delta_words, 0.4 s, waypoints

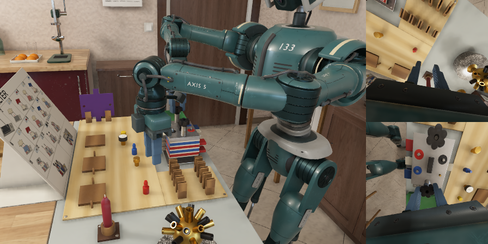R -10 381 955, 0 100 0, -82 0 -58, 31. L -64 374 622, 1 100 0, 49 0 -87, 31. Base. Camera 522, 1 41 91, 100 -2 0

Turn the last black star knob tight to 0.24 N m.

R left 2 ccw 1 open 12 L right 0 B500500500
